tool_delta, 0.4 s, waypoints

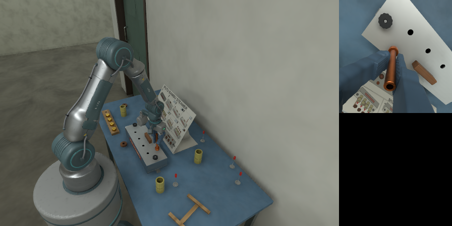R -68 865 890, 0 100 0, -81 0 58, 12. Base. Camera 1009, 1 60 80, 100 -1 0

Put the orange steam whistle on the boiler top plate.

R496497502500500600488
